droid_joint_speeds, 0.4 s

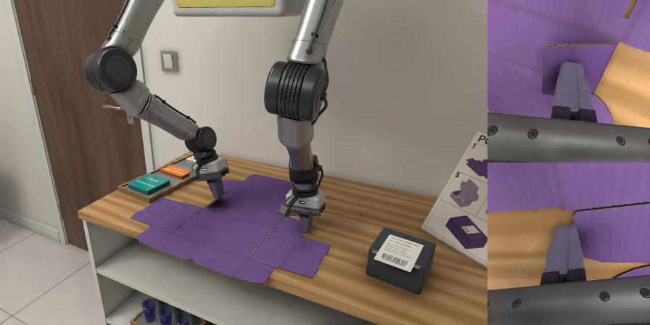R joints -46 0 -9 91 -16 -47 17, 1 -201 13, 0 -10 -99, -1 99 -10, 0. L joints -47 4 -18 97 10 -46 9, 0 92 49, 0 -32 -95, -1 95 -32, 0. Torso joints 728. Base. Camera -866 -491 581, 80 46 -38, 49 -87 -1

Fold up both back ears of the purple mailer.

[-0.03, -0.02, -0.01, 0.06, -0.03, -0.04, 0.00, 1.00, 0.06, -0.38, 0.13, -0.29, -0.80, 0.04, 0.22, 1.00, 0.000, 0.000, 0.000, 0.000]
